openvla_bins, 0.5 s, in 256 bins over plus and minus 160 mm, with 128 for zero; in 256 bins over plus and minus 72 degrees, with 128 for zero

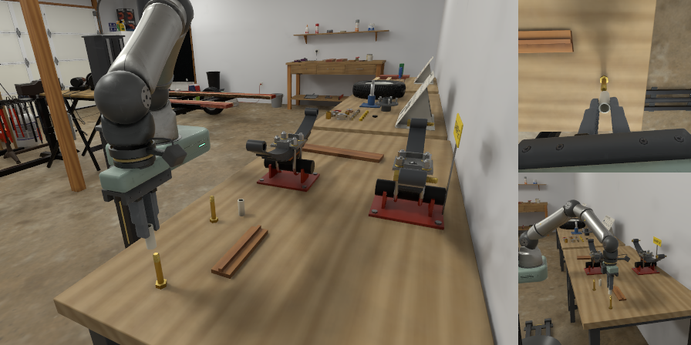R -195 95 558, 3 93 37, -38 36 -85, 16. Base. Camera 1216, -3 -93 -37

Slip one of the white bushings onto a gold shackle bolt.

132 138 132 128 128 128 0 128 128 128
